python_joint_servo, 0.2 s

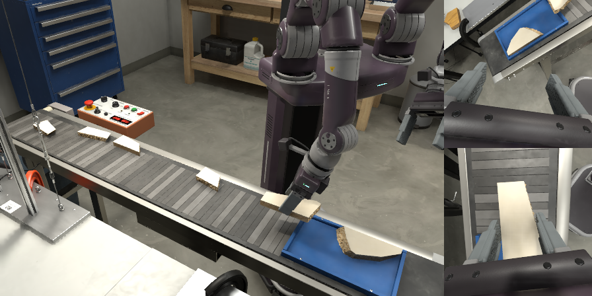R joints 17 24 57 80 -34 36 -31, 333 -349 87, -27 -25 -93, -70 72 1, 55. L joints -19 27 10 133 -50 -37 153, 400 -37 229, 34 -60 -72, -90 0 -43, 94. Torso joints 735. Base. Camera 897 -781 703, -76 33 -55, 40 92 1
right.servo_j([0.300, 0.411, 1.000, 1.394, -0.592, 0.620, -0.541])
right.gripper.move(0.055)
left.servo_j([-0.333, 0.467, 0.173, 2.319, -0.876, -0.639, 2.672])
left.gripper.move(0.094)
torso.move(0.735)
base.move(0.000, 0.000, 0.000)

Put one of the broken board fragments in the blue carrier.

right.servo_j([0.252, 0.557, 0.879, 1.257, -0.490, 0.723, -0.603])
right.gripper.move(0.046)
left.servo_j([-0.333, 0.466, 0.173, 2.320, -0.876, -0.640, 2.672])
